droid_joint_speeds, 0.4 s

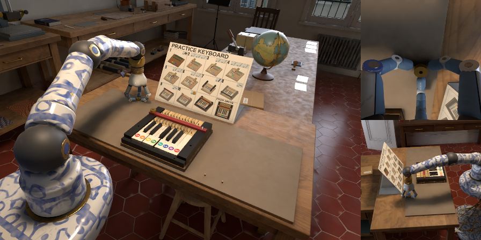R joints -30 65 -34 49 33 73 33, 662 184 14, 0 1 -100, 87 -50 0, 32, tips 0 -24 132, 20 12 132, -20 12 132. Torso joints 494. Base. Camera -170 -461 585, 75 37 -55, 47 -88 5

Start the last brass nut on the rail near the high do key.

[0.00, 0.00, 0.00, 0.00, 0.00, 0.00, 0.00, 0.96, 0.000, 0.019, 0.000, -0.018, -0.011, 0.000, 0.018, -0.012, 0.000, 0.000, 0.000, 0.000, 0.000]
